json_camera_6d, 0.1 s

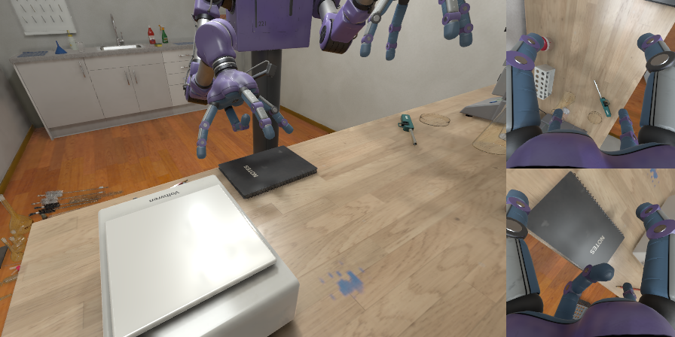R -11 -67 618, 31 95 2, -86 29 -42, 195, tips 0 -128 170, 108 0 179, 0 125 171, 25 0 116. L 368 -282 554, 9 96 25, -100 8 6, 195, tips 0 110 179, 110 0 179, 0 -110 179, -110 0 179. Camera 345, -2 -84 -54
{"right": {"position": [-0.011, -0.067, 0.618], "rotation": [0.405, -0.110, -0.908, -0.861, 0.286, -0.419], "gripper": 0.195, "thumb": [0.000, -0.128, 0.170], "index": [0.108, 0.000, 0.179], "middle": [0.000, 0.125, 0.171], "ring": [0.025, 0.000, 0.116]}, "left": {"position": [0.368, -0.282, 0.554], "rotation": [-0.035, 0.253, -0.967, -0.995, 0.077, 0.057], "gripper": 0.195, "thumb": [0.000, 0.110, 0.179], "index": [0.110, 0.000, 0.179], "middle": [0.000, -0.110, 0.179], "ring": [-0.110, 0.000, 0.179]}}

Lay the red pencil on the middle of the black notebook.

{"right": {"position": [-0.011, -0.067, 0.618], "rotation": [0.405, -0.111, -0.908, -0.861, 0.286, -0.420], "gripper": 0.194, "thumb": [0.000, -0.101, 0.182], "index": [0.091, 0.000, 0.184], "middle": [0.000, 0.109, 0.178], "ring": [0.020, 0.000, 0.129]}, "left": {"position": [0.368, -0.282, 0.554], "rotation": [-0.036, 0.252, -0.967, -0.995, 0.077, 0.057], "gripper": 0.195, "thumb": [0.000, 0.110, 0.179], "index": [0.110, 0.000, 0.179], "middle": [0.000, -0.110, 0.179], "ring": [-0.110, 0.000, 0.179]}}
